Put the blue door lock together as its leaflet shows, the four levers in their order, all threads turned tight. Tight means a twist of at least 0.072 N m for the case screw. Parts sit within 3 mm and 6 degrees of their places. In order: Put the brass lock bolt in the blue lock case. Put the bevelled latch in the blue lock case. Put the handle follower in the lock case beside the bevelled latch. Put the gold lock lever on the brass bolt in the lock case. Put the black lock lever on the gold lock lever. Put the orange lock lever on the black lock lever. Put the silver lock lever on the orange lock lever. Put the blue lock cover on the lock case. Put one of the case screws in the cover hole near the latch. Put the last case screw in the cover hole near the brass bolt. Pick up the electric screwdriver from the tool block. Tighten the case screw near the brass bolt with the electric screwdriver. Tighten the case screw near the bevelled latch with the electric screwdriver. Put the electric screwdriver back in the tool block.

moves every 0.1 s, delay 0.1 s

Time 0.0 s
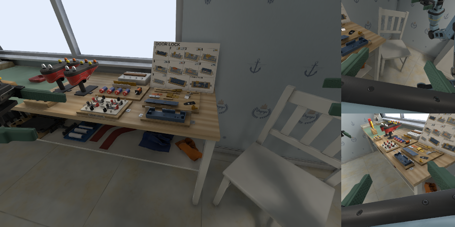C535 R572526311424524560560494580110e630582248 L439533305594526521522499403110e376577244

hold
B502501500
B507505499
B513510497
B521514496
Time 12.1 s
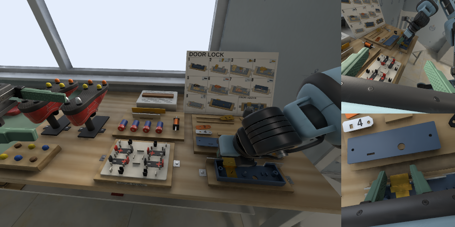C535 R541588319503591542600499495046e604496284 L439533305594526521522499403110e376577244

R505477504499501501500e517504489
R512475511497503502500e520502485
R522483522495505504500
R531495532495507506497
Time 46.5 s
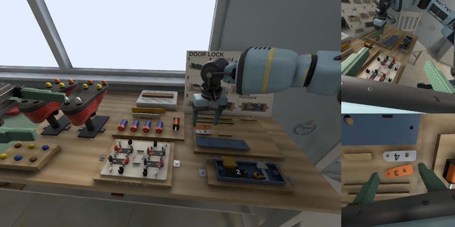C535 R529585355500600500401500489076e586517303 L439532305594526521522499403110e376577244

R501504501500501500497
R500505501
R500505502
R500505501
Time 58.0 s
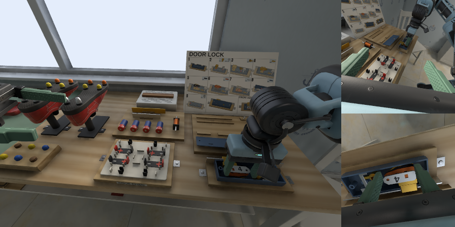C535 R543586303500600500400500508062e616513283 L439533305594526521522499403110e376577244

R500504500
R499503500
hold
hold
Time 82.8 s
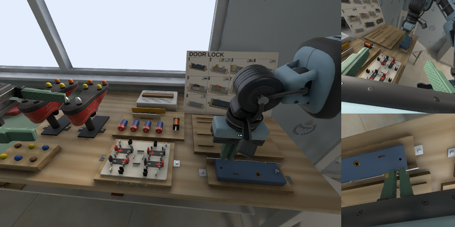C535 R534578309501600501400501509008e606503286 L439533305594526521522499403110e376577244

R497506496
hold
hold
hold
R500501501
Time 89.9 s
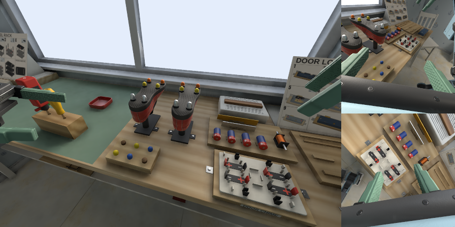C535 R558527305498593537561471574061e625493250 L439533305594526521522499403110e376577244

B519540519
B519541519
B519541519
B519541519
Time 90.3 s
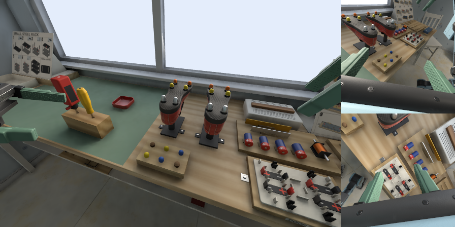C535 R558527305498593537561472574061e625493250 L439533305594526521522499403110e375577243

B519542519
B519542519
B519541519
B519541519
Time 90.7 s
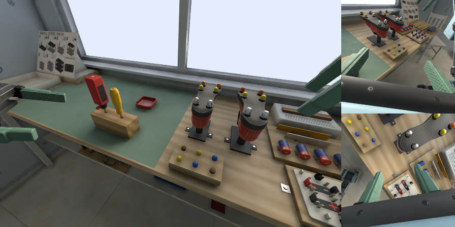C535 R558527305498593537561471574061e625493250 L439533305594526521522499403110e376577244

B519541519
B519540519
B519540519
B518540518
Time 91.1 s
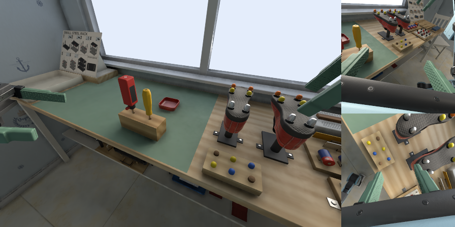C535 R558527305498593537561471574061e625493250 L439533305594526521522499403110e376577244

B518539517
B518538517
B517537517
B517536517
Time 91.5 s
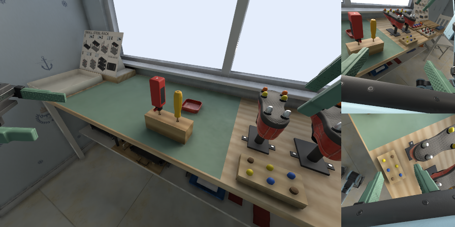C535 R558527305498593537561471574061e625493250 L439533305594526521522499403110e376577244

B516535517
B516533516
B515532515
B515531514
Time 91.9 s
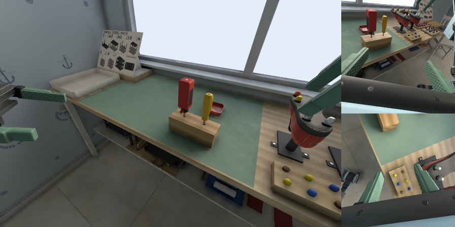C535 R558527305498593537561471574061e626493250 L439533305594526521522499403110e376577244

B514530514
B513528513
B512527512
B512525511
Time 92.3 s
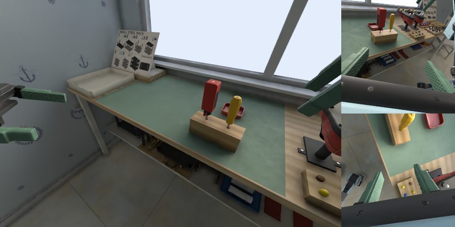C535 R558527305499593537561471574061e626493250 L439533305594526521522499403110e376577244

B511524511
B511522511
B510520510
B509518508
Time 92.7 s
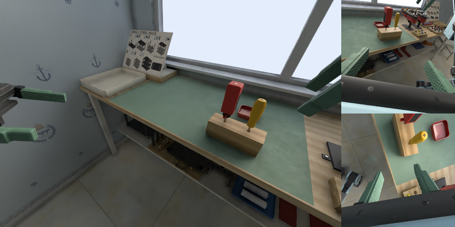C535 R558527305498593537561471574061e625493250 L439533305594526521522499403110e376577244

B507516507
B507515507
B506513506
B505511505
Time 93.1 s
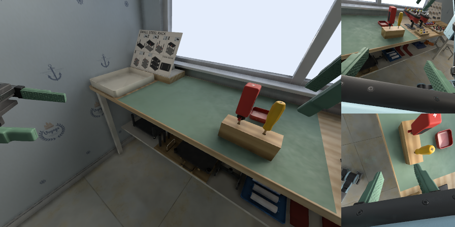C535 R558527305498593537561471574061e625493250 L439533305594526521522499403110e376577244

B504508504
B503506503
B502505502
hold
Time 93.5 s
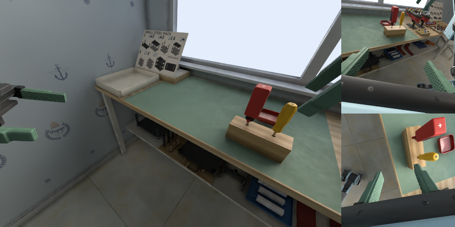C535 R558527305498593537561471574061e625493250 L439533305594526521522499403110e376577244

hold
hold
hold
hold
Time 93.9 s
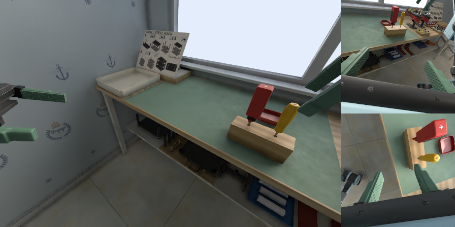C535 R558527305498593537561471574061e625493250 L439533305594526521522499403110e376577244

R502501509498500500500
R505503519495501500500
R507505530492502500500
R509505537490502500500
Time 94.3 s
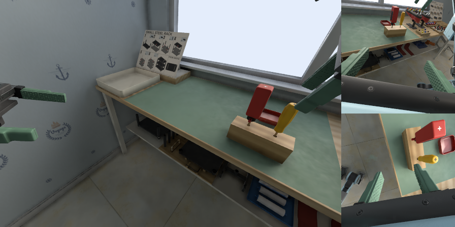C535 R559527309499594534562474574061e624492252 L439533305594526521522499403110e376577244

R510505540489501500500
R510506540489501500500
R510506540490502500500
R510505540490502499500
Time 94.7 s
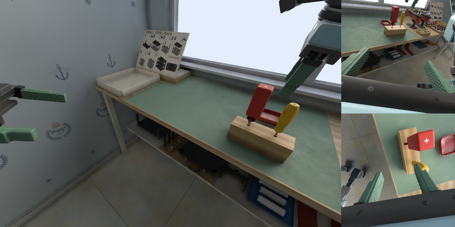C535 R563529325499598518564487576061e617489262 L439533305594526521522499403110e376577244

R510505539490502499500
R509506536491501500500
R506510526494501500500
R503513514497501499500
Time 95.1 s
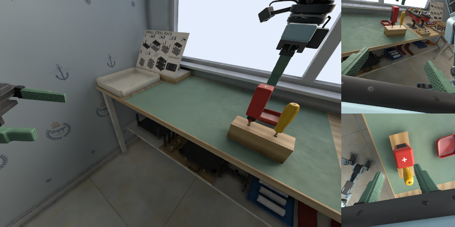C535 R567532342500600503565498576061e606489274 L439533305594526521522499403110e376577244

R501509505
R501502501500500500500
hold
hold
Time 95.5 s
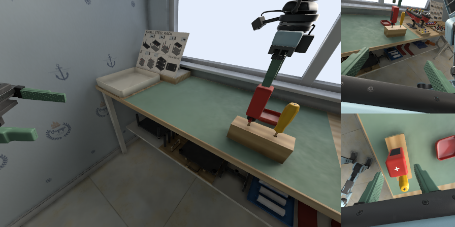C535 R567535346500600500566500575061e603490278 L439533305594526521522499403110e376577244

R499509500500500500495
R498517499500499500491
R499523499e508509502
R499524500e508510502
